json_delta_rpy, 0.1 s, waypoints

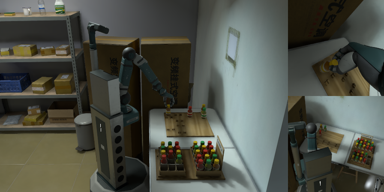R 441 -113 99, 0 0 -100, 95 -32 0, 19, tips 16 29 124, 21 65 125, 4 63 125. Base. Camera -965 -1462 1063, 59 70 -41, 76 -65 -2

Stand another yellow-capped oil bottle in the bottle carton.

{"arm": {"position": {"x": 0.0, "y": 0.0, "z": 17.8}, "rotation": {"roll": -0.1, "pitch": 0.0, "yaw": 0.0}, "grip": 0.05, "thumb": {"thumb_x": 0.4, "thumb_y": 7.7, "thumb_z": -1.7}, "index": {"index_x": -0.1, "index_y": -3.5, "index_z": -0.8}, "middle": {"middle_x": 0.9, "middle_y": -4.3, "middle_z": -1.2}}, "base": {"forward": -0.3, "left": 0.0, "turn_left": 0.0}}
